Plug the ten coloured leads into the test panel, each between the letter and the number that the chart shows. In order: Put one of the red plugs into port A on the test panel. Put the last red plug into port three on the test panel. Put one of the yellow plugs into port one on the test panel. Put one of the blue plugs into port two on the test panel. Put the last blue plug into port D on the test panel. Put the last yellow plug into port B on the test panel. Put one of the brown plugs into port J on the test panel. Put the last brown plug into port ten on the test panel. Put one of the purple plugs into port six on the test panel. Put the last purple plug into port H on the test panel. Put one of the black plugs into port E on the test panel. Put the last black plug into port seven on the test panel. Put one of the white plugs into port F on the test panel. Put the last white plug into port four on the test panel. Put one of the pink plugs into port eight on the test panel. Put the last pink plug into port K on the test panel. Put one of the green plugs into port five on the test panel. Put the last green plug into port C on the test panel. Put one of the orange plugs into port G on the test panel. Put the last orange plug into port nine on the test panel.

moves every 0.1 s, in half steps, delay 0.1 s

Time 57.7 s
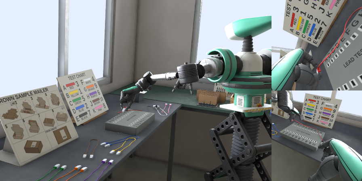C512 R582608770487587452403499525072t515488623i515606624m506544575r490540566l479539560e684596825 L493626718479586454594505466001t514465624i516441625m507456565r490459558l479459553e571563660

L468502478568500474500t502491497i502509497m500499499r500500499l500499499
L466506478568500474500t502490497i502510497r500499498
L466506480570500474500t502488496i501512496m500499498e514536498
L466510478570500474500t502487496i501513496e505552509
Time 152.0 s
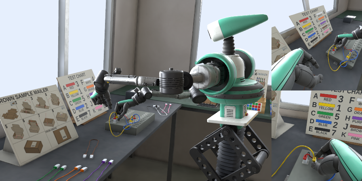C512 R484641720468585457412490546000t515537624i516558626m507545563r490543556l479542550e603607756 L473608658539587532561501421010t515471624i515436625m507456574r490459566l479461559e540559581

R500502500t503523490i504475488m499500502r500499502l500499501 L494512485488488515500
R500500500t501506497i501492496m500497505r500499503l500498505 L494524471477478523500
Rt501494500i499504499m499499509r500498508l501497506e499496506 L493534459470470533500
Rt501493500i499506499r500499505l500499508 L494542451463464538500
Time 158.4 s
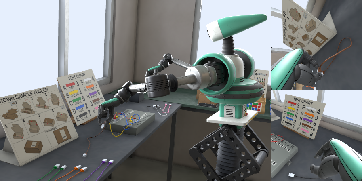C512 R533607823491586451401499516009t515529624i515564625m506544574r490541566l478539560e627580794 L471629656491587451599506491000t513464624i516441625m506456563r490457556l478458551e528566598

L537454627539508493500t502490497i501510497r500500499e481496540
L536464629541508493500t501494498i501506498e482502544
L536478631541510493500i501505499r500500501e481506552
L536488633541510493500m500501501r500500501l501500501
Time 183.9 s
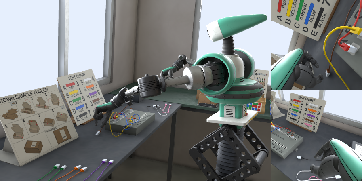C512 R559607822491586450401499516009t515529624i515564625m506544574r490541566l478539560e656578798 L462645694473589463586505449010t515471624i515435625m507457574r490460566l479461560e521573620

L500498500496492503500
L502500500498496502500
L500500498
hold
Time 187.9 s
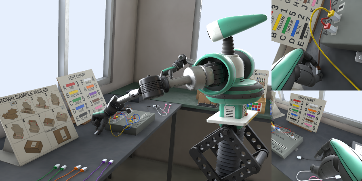C512 R559607822491586450401499516009t515529624i515564625m506544574r490541566l478539560e656578798 L460655694471595488553505415004t515467625i515438625m507457574r490460566l479461560e523572612

Lt500499500i500501500
Lt501494498i501506498m500500499r500500499l500500499
Lt502488496i502511496m500500497r500500497l501500497
Lt502485495i502513495
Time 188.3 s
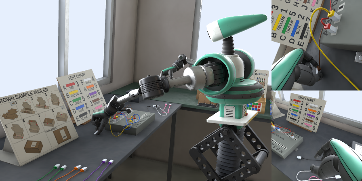C512 R559607822491586450401499516009t515529624i515564625m506544574r490541566l478539560e656578798 L460655694471595488553505415002t515465625i516440625m507457573r490460565l479461559e523572612

Lm500500497r500500497
Lt502486495i502512496m500500497r500500497l501500497
Li502512496m500500497
Lm500500497r500500497
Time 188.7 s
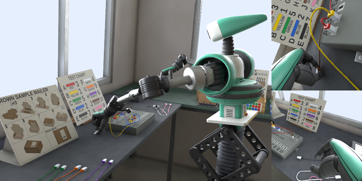C512 R559607822491586450401499516009t515529624i515564625m506544574r490541566l478539560e656578798 L460655694471595488553505415000t515464624i516441625m507456569r490460561l479461556e523572612

Lm500500497r500500497l500500498
hold
L500492500m500500497r500499498l500499498
L500482500
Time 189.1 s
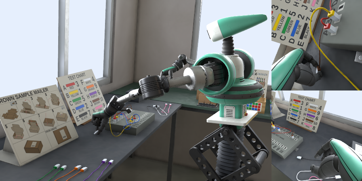C512 R558607822491586450401499516009t515529624i515564625m506544574r490541566l478539560e656578798 L460655694471595488553505415000t515464624i516441625m507456566r491460558l479461553e523572612

L500476500e499482496
L500476498m500499498r499499499l500499499
L500482498
hold
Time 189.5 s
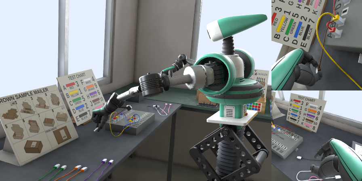C512 R559607822491586450401499516009t515529624i515564625m506544574r490541566l478539560e656578798 L460650694471595488553505415001t515464624i516441625m507456564r490459557l479459552e523570611

L500496500t503487496r500498499l500499499
hold
hold
L500500500
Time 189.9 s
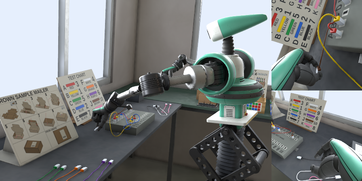C512 R558607822491586450401499516009t515529624i515564625m506544574r490541566l478539560e656578798 L460650694471595488553505415001t515464624i516441625m507455563r490457556l478458551e523569610

L500496500
L502478500
L506454503
L520430517505496495500
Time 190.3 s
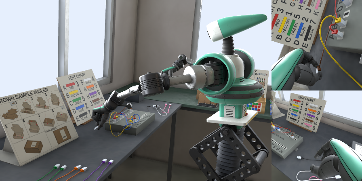C512 R558607822491586450401499516009t515529624i515564625m506544574r490541566l478539560e656578798 L460647694471595488553505415001t515464624i516441625m507455563r490457556l478458551e523569610

L536412531507492489500
L551396541510488485500
L559388546510488483500e496460503
L560386550510486483500
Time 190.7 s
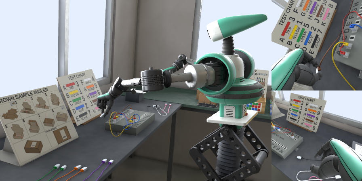C512 R559607822491586450401499516009t515529624i515564625m506544574r490541566l478539560e656578798 L466631699477597491557506418001t515464624i516441625m507455563r490457556l478458551e523563607

L560384550510486483500
L562386550512486481500
L564390550512486481500
L576406556514484482500e492468531
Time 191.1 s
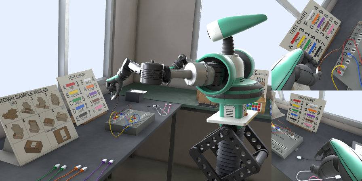C512 R558607822491586450401499516009t515529624i515564625m506544574r490541566l478539560e656578798 L480605711491600499567505426001t515464624i516441625m507455563r490457556l478458551e522556609

L591430562516482482500t503486495e492472535
Re502494500 L603468563517482480500e491486537
L611500564519482480500e493500543
L615518565520482482500e492506547
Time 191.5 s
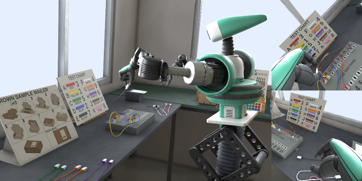C512 R559607822491586450401499516009t515529624i515564625m506544574r490541566l478539560e656578798 L500594724503599510576504435001t516464624i516441625m507455563r490457556l478458551e521551616

L617528565520482482500
L617528565520482482500
L615526565522482485500
L615528565522482485500e499526576
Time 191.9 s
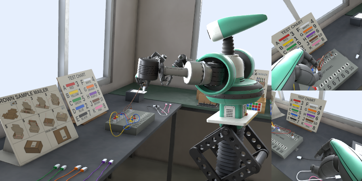C512 R558607822491586450401499516009t515529624i515564625m506544574r490541566l478539560e656577798 L524599738513596525584503446001t516464624i516441625m507455563r490457556l478458551e519554626

L604534567524480485500e504532583
L562554572524480485500e509548574
L510580578526480485500e513564556
L464594576524482487500
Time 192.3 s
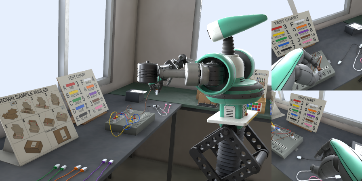C512 R559607822491586450401499516009t515529624i515564625m506544574r490541566l478539560e656577798 L541605751517590540590502457001t516464624i516441625m507455563r490457556l478458551e519561642

L441598569522484489500
L438592559519486492500
L448584546517488496500e519552523
L469568526510492497500
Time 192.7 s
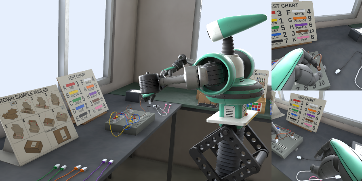C512 R558607822491586450401499516009t515529624i515564625m506544574r490541566l478539560e656577798 L531626768519581556595500468001t516464624i516441625m507455563r490457556l478458551e523575650

L485550508
L494528499
hold
hold
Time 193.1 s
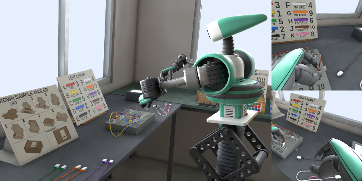C512 R559607822491586450401499516009t515529624i515564625m506544574r490541566l478539560e656577798 L529635770519579559595500470001t516464624i516441625m507455563r490457556l478458551e525581652

hold
hold
L502504498507502505500
L502508498515504510500
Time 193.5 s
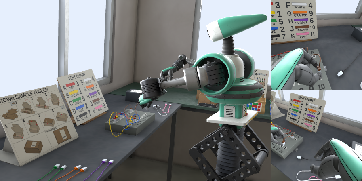C512 R559607822491586450401499516009t515529624i515564625m506544574r490541566l478539560e656577798 L528635770518578559595500470001t516464624i516441625m507455563r490457556l478458551e525581652

L504514499522504515500
L504516499526504517500
L506520499523504513500
L504520499515504508500e509524489
